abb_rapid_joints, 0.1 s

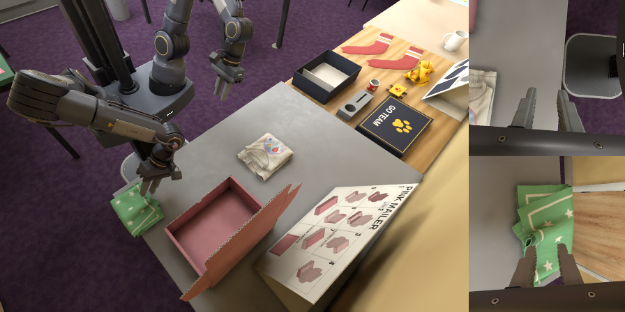R joints 1 51 24 104 -72 83 68, 440 -209 73, 0 -61 -79, 0 -79 61, 26. L joints 13 8 13 114 1 59 -91, 373 180 210, 0 -39 -92, -100 1 0, 26. Torso joints 504. Base. Camera 889 -253 832, -39 39 -83, 69 73 2
T_ROB_R: MoveAbsJ [0.5,50.5,23.9,104.3,-71.7,82.9,68.0], vmax, fine, tool0;
T_ROB_R: g_MoveTo 26.2;
T_ROB_L: MoveAbsJ [12.9,7.5,13.0,113.6,1.2,59.0,-91.0], vmax, fine, tool0;
T_ROB_L: g_MoveTo 25.8;
Set_torso [503.7];
Set_base [0.0,0.0,0.0];

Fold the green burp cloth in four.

T_ROB_R: MoveAbsJ [4.9,45.7,26.7,104.9,-68.9,79.0,62.5], vmax, fine, tool0;
T_ROB_R: g_MoveTo 29.2;
T_ROB_L: MoveAbsJ [12.7,7.1,13.0,113.8,0.4,59.2,-90.2], vmax, fine, tool0;
